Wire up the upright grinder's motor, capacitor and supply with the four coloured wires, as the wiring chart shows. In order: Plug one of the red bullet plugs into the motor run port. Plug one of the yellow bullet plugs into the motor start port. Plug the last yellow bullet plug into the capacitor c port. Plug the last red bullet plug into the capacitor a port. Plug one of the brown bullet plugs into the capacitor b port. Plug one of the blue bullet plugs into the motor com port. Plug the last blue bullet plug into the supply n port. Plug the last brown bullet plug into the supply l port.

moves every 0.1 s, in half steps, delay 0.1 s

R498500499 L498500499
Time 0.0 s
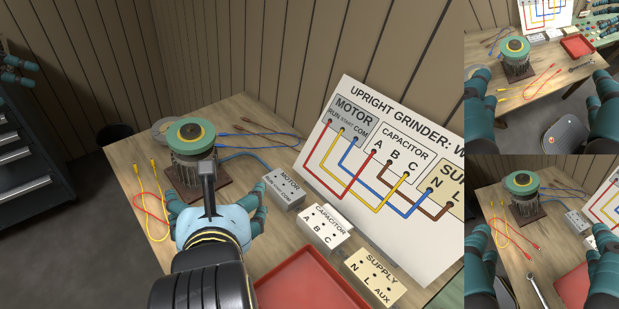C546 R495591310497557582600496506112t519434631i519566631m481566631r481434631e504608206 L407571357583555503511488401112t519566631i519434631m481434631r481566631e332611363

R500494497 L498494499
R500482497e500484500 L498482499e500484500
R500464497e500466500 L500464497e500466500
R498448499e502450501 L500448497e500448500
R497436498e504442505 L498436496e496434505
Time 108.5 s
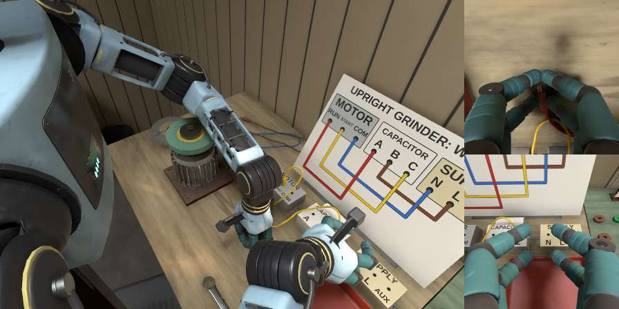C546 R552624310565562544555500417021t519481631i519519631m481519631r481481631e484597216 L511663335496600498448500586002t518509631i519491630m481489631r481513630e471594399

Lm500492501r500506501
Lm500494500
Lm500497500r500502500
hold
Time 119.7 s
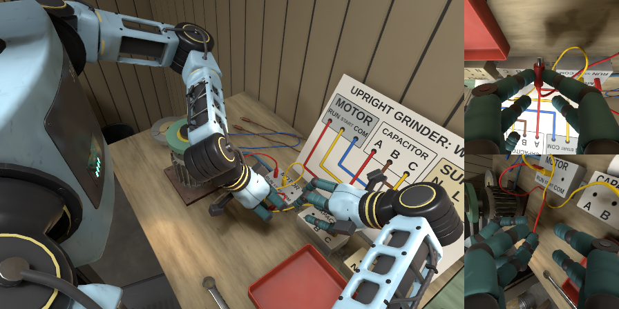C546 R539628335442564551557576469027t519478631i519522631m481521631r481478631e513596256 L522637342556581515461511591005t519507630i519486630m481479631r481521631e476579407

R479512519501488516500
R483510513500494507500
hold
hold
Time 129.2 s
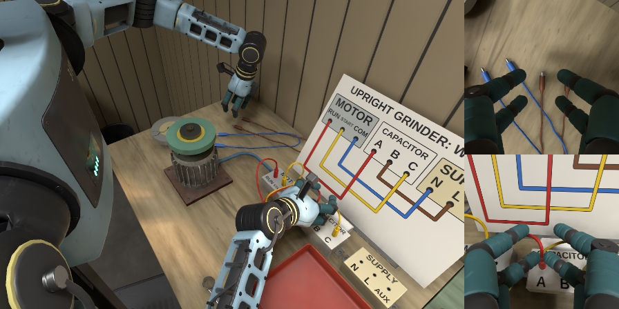C546 R551642348569547555562501422027t519478631i519522631m481509628r481491627e483616247 L503644441478597514551499586034t519525630i519475631m481474631r481525631e443564439

R501516498
R501518498
R501520498
R502522497
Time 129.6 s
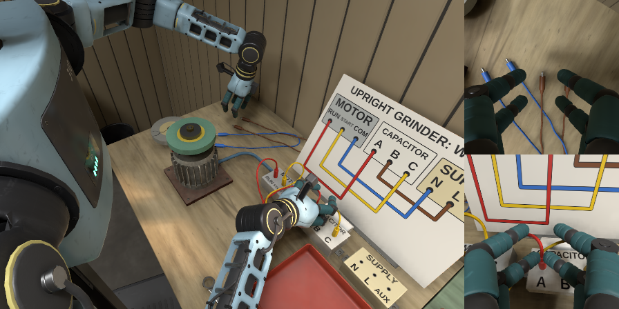C546 R551643348569547555562501422027t519478631i519522631m481509627r481491627e482616248 L502644441478597514551499586034t519525630i519475631m481474631r481525631e443564439

R501522496
hold
R500514497
hold
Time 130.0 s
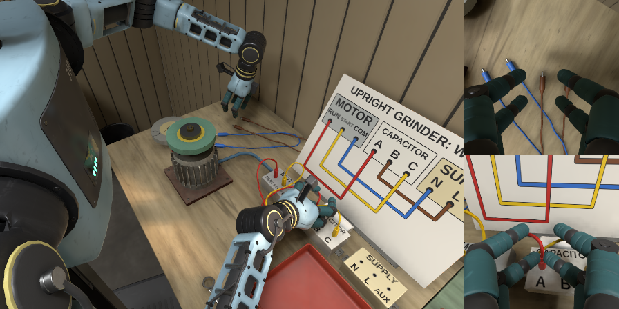C546 R551644348569547555562501422027t519478631i519522631m481509627r481491627e482616248 L502644441478597514551499586034t519525630i519475631m481474631r481525631e444564439

hold
R501508498t500502499i500497499m500505503r500494503 L500508500t500496500i500505500m500505500r500496500
R501502498t500505499i500492498m500500502r500499502 L499516502500502500500
Rt500508498i500487496m500495500r500504500 L498530503500504500500m500505500r500496500
R500498497t500507498i500488496m500492497r500508498 L496538505498506499500t500497500i500504500m500505500r500496500
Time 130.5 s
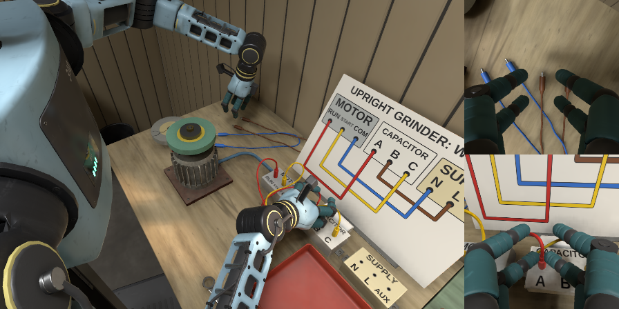C546 R551645348569548555562501422020t519481630i519517630m481512629r481488629e482617248 L503646441478597514552500586027t519522630i519478631m481478631r481522631e444565439

R488496489t500498501i500504501m500509502r500491502 L495544504t500500501i500501500m500501500r500499500
R475496480i500508503m500511502r500489503e491496479 L493548503500504500500t500493498i500512496m500511496r500489496
R462494468m500512502r500489502 L493548503500502500500t500498500i500502500m500501500r500498500
R452492461m500505501r500496501 L494546501t500493498i500511497m500511497r500489497
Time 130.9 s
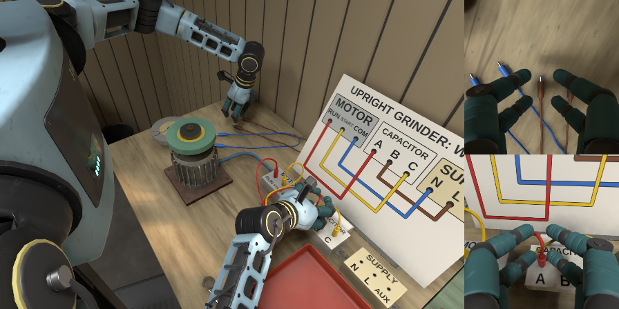C546 R549644346569548555562501421018t519482631i519516630m481518631r481481631e481616245 L502654442478597514554500584017t519518630i519485630m481485630r481516629e445568438

R452494461m500500501r500501500 L494540501t500502501i500497501m500497501r500504501
R456494466m500498500 L496532499t500496499i500507498m500507498r500494498
R470496473 L496522499t500503501i500494502m500494502r500505502
R478496482 L497516500t500502501
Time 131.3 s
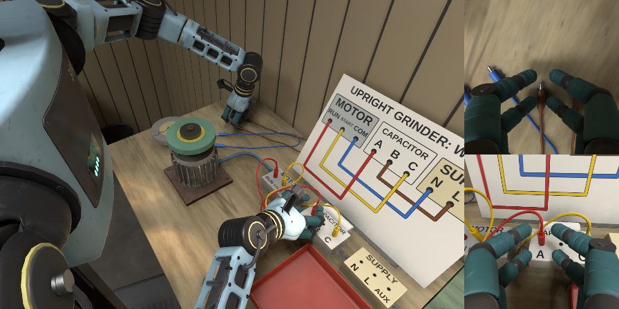C546 R541643340569547555562501422021t519481631i519519631m481520632r481480631e475615238 L501661442478597513554501584011t519515630i519488629m481488629r481513629e446571437

R488498489
hold
Lm500497501r500503501
hold
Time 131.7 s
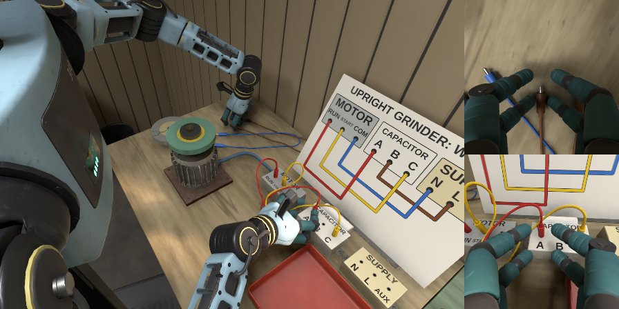C546 R539643339569547555562501421021t519481631i519519631m481520631r481481631e474615237 L501662443478597513554500584019t519518631i519482631m481484630r481516630e446571437

Lm500496501r500504501
Lr500504502
Lm500514495r500485494
Lm500516493r500484493
Lm500514494
Lm500510496r500490495
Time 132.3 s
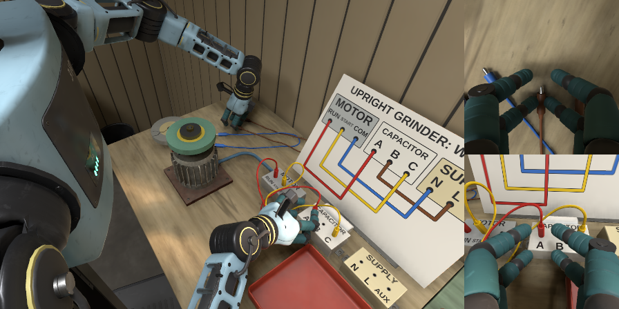C546 R540643339569547555562501421021t519481631i519519631m481520631r481481631e474615237 L501662443478597513554500584020t519518631i519482631m481489629r481511628e446572437

hold
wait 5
R494494508505500504500t500497500i500503500m500502500r500498500 L500498497
R490486520510498507500e511502508 L500496497
R484474536516496512500r500498500 L500492497
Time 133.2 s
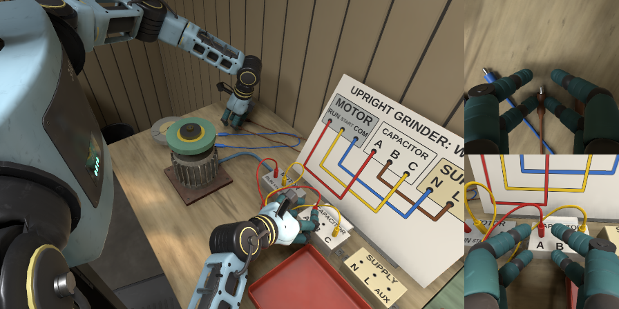C546 R539643339568547555562503421024t519480631i519520631m481520631r481480631e474615238 L501662443478597514554500584020t519518631i519482631m481489629r481511628e446571437

R479464546520492517500 L500488497
R473456555525490520500 L502484497
R472452559528490523500 L504480495e504486501
R471452561529488525500 L505468494
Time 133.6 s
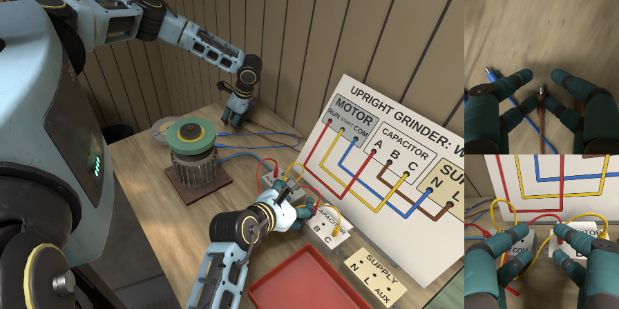C546 R536637348561547564564518425027t519478631i519521631m481522631r481479631e477616241 L502660442478597514554500584020t519518631i519482631m481489629r481510628e446571437

R471452561529488528500 L507452490
R470452559529488531500e530500527 L510426483499500494500
R470450559529488531500 L511406471497500490500
R470450559528486533500 L510394455497498480500
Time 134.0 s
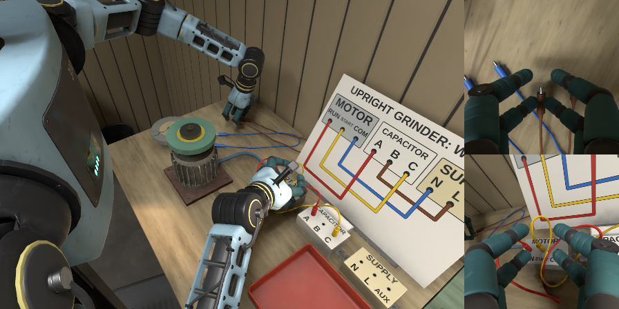C546 R531629359549544575563540434027t519478631i519521631m481522631r481479631e481616246 L503652441480597514554499584020t519518631i519482631m481489629r481510628e444566439

R470450562528486533500 L512390439494498474500
R472452563527486534500 L510396424493496465500
R473456565526486536500 L510404411492496460500
R475458566523484536500e537490544 L508416400490496456500
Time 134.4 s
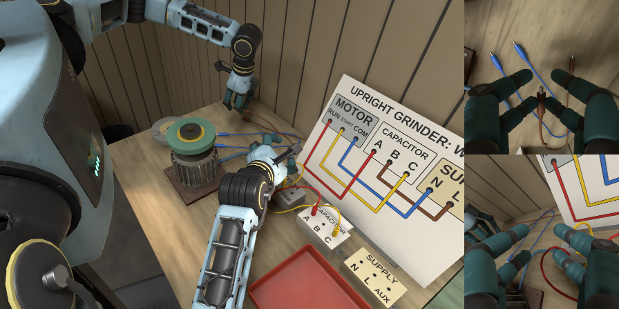C546 R526621370535540585558562447027t519478631i519521631m481522631r481479631e485617253 L506634431496599511553493585020t519518631i519482631m481489629r481510628e434560442

R477462567523484536500e541488546 L508428393488496455500
R480464569520484537500 L508444397487498456500
R483472572519484536500 L508460407488498462500
R488484568515488528500 L507476426491498471500
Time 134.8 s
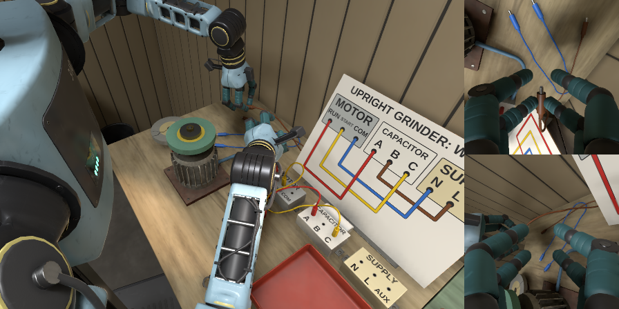C546 R521615382519534592547579461027t519478631i519521631m481522631r481479631e491615262 L508622414522597506548484586020t519518631i519482631m481489629r481510628e427558444

R495496558510492517500 L505486445492498480500
R498504543504496508500 L503492465
R501506530
R499506514 L499498492
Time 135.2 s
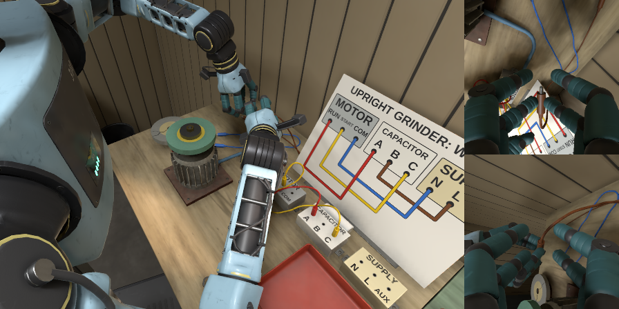C546 R520614392511531594540586467027t519478631i519521631m481522631r481479631e493613269 L509620405532595503545482587020t519518631i519482631m481489629r481510628e427559444

hold
R500500500
hold
hold
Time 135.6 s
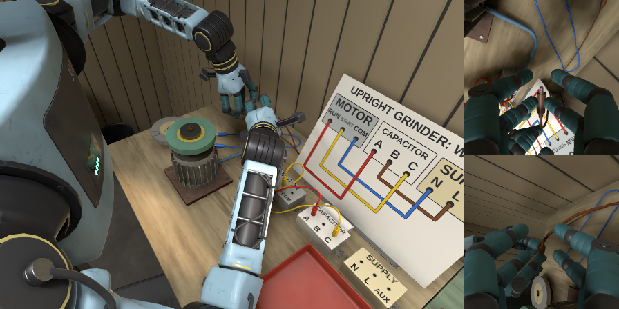C546 R521614394511531594540586467027t519478631i519521631m481522631r481479631e493613270 L509620405532595502545482587020t519518631i519482631m481489629r481510628e427559444

hold
hold
hold
hold
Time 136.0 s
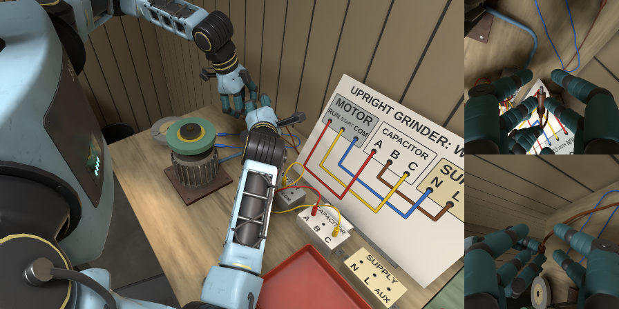C546 R521614394511531594540586467027t519478631i519521631m481522631r481479631e493613270 L509620405532595502545482587020t519518631i519482631m481489629r481510628e427559444

hold
R501502508
R503506520
R503508527
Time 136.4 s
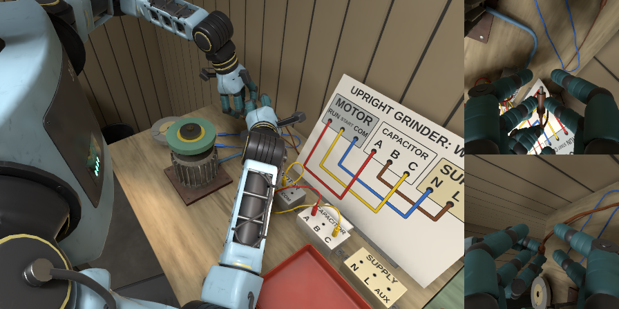C546 R521615396511531594540586467027t519478631i519521631m481522631r481479631e493613272 L509620405532595502545482587020t519518631i519482631m481489629r481510628e427559444

R502508524
R501504516
hold
hold
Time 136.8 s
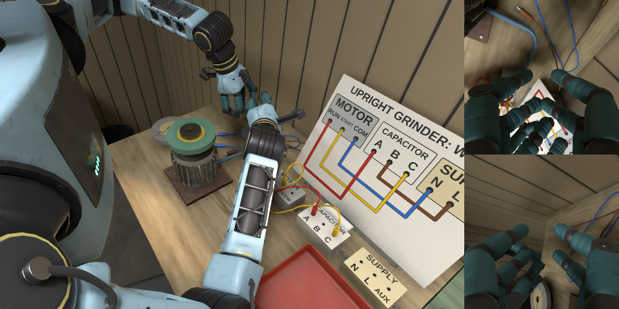C546 R522616399511531594540586467027t519478631i519521631m481522631r481479631e493612275 L509620405532595502545482587020t519518631i519482631m481493627r481506626e427559444

hold
hold
hold
hold
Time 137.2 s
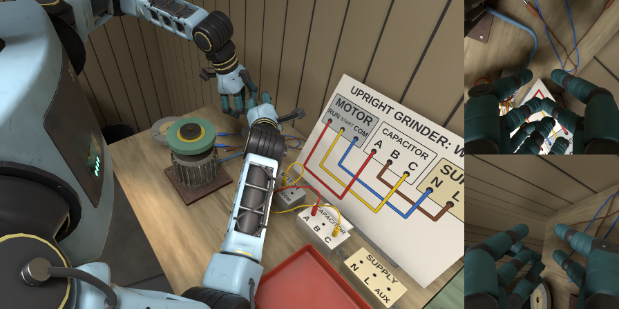C546 R522616399511531594540586467027t519478631i519521631m481522631r481479631e493612275 L509620405532595502545482587020t519518631i519482631m481493627r481506626e427559444

hold
L490500503497490508500t500503500i500497500m500492502r500509503
L480504510491480516500t500508500i500492500m500481504r500520505
L472514519486464527500t500507500
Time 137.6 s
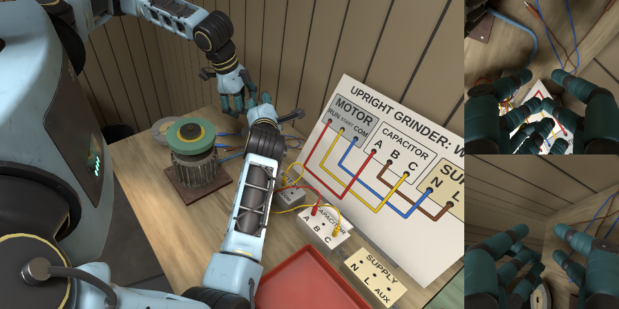C546 R522616399511531594540586467027t519478631i519521631m481522631r481479631e493612275 L508620406529596502542486590026t519521631i519480631m481487629r481513628e427559444

L465524524484454536500
L462536525484444543500
L461546526488438548500
L461556526491434550500
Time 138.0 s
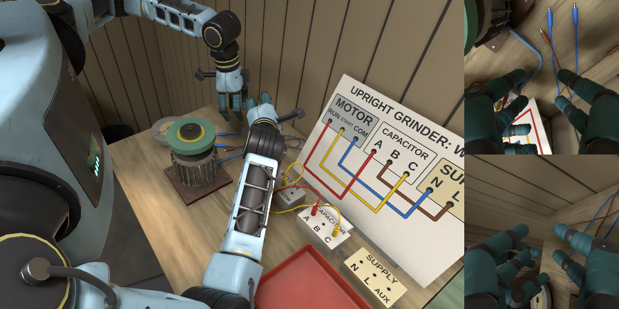C546 R522616399511531594540586467027t519478631i519521631m481522631r481479631e493612275 L502626410507600498514501599035t519526631i519475631m481475631r481525631e429560443

L462564525495436551500
L465570522499444546500
L470570518502454538500
L476562512503470527500
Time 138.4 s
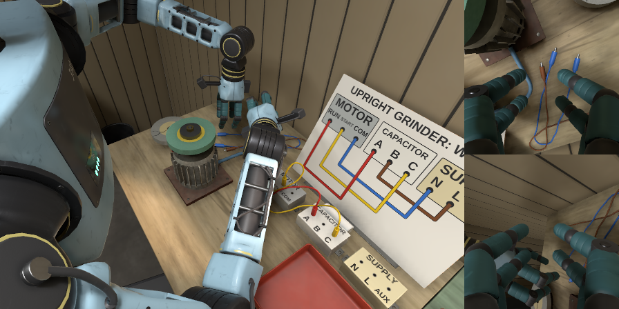C546 R522616399511531594540586467027t519478631i519521631m481522631r481479631e493612275 L495638414481598493479503598035t519526631i519474631m481475631r481525631e436564442

L483550507502484514500
L489530502
hold
hold
